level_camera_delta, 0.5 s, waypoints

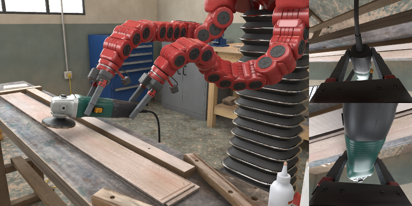R -219 266 843, -41 81 -42, 44 -23 -87, 65. L -84 287 907, -62 77 -13, 38 15 -91, 56. Camera 355, 0 27 96, 100 0 0

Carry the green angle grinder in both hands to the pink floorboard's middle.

R410498593500537499491 L424496547501537499490
